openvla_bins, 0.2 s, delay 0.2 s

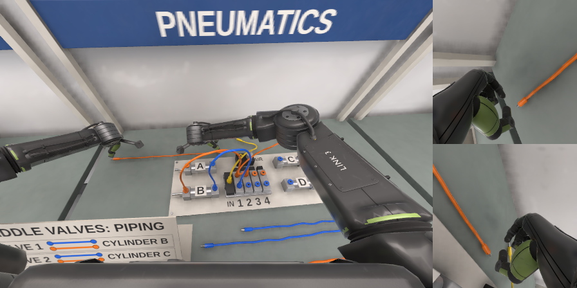R 10 5 693, 56 51 65, -19 -69 70, 7, tips 18 32 106, 18 63 108, 6 44 74, -10 40 66, -21 39 60. L -473 38 663, -52 69 50, 19 66 -73, 7, tips 18 -31 106, 18 -62 107, 6 -44 74, -10 -40 66, -21 -39 60. Base. Head 0 50. Camera 1443, 0 -64 -77

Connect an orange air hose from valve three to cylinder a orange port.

128 138 139 128 134 135 18 128 128 128 128 128 128 128 128 128 128 128 128 128 128 128 129 138 140 128 125 124 19 128 128 128 128 128 128 128 128 128 128 128 128 128 128 128 128 128 128 128 128
